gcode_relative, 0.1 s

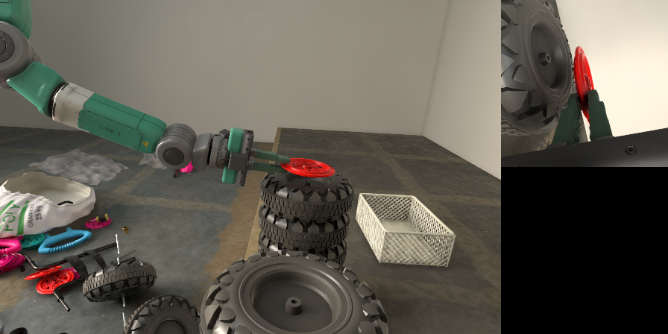R 569 -50 404, 98 15 -15, 15 2 99, 11. Camera 578 -698 610, -11 94 -32, 99 13 3

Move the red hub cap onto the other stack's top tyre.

G91 G1 X2.6 Y10.9 Z-1.2 A0.0 B0.0 C1.3 S5.6
